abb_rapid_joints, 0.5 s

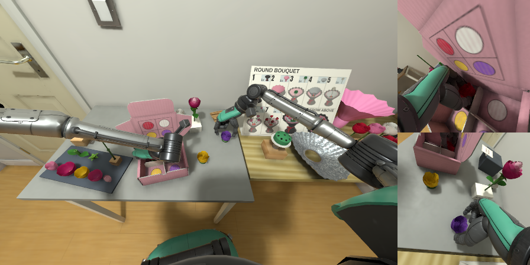R joints 54 55 -49 92 87 -74 -35, 505 -244 37, -18 -10 -98, 47 87 -17, 38, tips 15 10 124, 15 83 126, 6 44 74, -10 40 66, -21 39 60. L joints 105 17 -121 111 56 -99 152, 462 78 40, 19 7 -98, -62 -76 -18, 15, tips 15 -24 125, 15 -66 126, 7 -43 73, -10 -41 65, -21 -39 59. Torso joints 221. Base. Camera 147 -20 489, 64 -18 -75, -23 -97 3
T_ROB_R: MoveAbsJ [54.4,55.0,-49.2,91.5,86.6,-73.6,-34.6], vmax, fine, tool0;
T_ROB_R: g_MoveTo 38.0;
T_ROB_R: Set_thumb [15.0,10.4,124.4];
T_ROB_R: Set_index [15.0,83.3,125.7];
T_ROB_R: Set_middle [5.9,43.5,74.0];
T_ROB_R: Set_ring [-9.8,40.3,66.4];
T_ROB_R: Set_little [-21.5,39.0,59.6];
T_ROB_L: MoveAbsJ [105.0,16.6,-120.9,111.2,55.5,-98.8,152.1], vmax, fine, tool0;
T_ROB_L: g_MoveTo 15.3;
T_ROB_L: Set_thumb [15.3,-24.1,124.6];
T_ROB_L: Set_index [15.0,-65.9,125.6];
T_ROB_L: Set_middle [6.6,-43.0,72.7];
T_ROB_L: Set_ring [-9.8,-40.7,65.0];
T_ROB_L: Set_little [-21.2,-39.2,58.8];
Set_torso [221.3];
Set_base [0.0,0.0,0.0];

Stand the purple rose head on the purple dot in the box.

T_ROB_R: g_MoveTo 21.0;
T_ROB_R: Set_thumb [15.0,19.7,123.5];
T_ROB_R: Set_index [15.0,72.4,124.8];
T_ROB_R: Set_middle [5.9,43.5,74.1];
T_ROB_R: Set_ring [-9.9,41.1,66.0];
T_ROB_R: Set_little [-20.5,39.2,59.5];
T_ROB_L: MoveAbsJ [105.0,16.7,-121.0,111.2,55.5,-98.7,152.2], vmax, fine, tool0;
T_ROB_L: g_MoveTo 23.4;
T_ROB_L: Set_thumb [15.3,-20.0,124.7];
T_ROB_L: Set_index [14.9,-72.4,125.6];
T_ROB_L: Set_middle [6.6,-43.1,73.0];
T_ROB_L: Set_ring [-9.8,-40.7,66.0];
T_ROB_L: Set_little [-21.2,-39.2,59.8];
Set_base [0.1,-0.1,0.0];
